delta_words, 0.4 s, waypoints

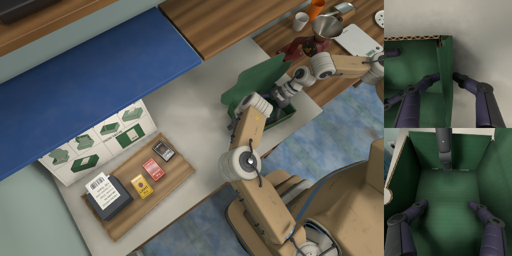R 297 1006 480, -56 78 -29, -47 0 88, 80, tips 0 -49 146, 0 48 146. L 201 1001 427, 6 98 19, -88 14 -46, 19, tips 0 15 144, 0 -20 145. Base. Camera 1874, 0 93 38, 100 0 0

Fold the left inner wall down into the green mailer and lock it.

R right 2 down 12 tipright 1 close 15t500504500i500500501 L left 4 up 1 near 2 tipaway 0 close 18t500488496i500528489 B500500500
